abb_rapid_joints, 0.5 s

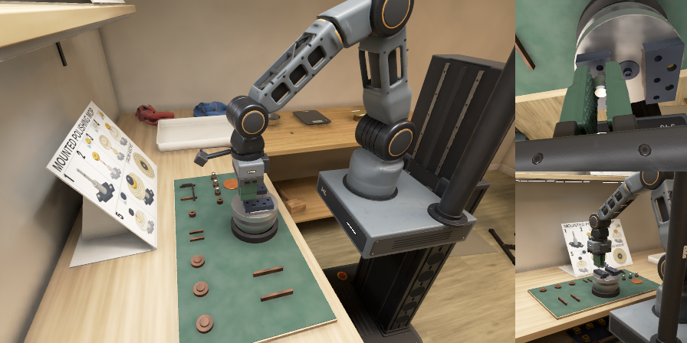R joints -10 16 115 0 50 9, 451 70 148, -1 0 -100, 2 -100 0, 12. Torso joints 532. Base. Camera 551 580 526, -20 -83 -52, -97 22 2
MoveAbsJ [-10.1,15.7,114.8,0.1,49.8,8.9], vmax, fine, tool0;
g_MoveTo 11.7;
Set_torso [532.1];
Set_base [0.0,0.0,0.0];

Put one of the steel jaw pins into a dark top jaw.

MoveAbsJ [-10.0,17.0,115.5,0.7,47.8,8.3], vmax, fine, tool0;
g_MoveTo 6.8;
Set_base [0.1,0.0,0.0];
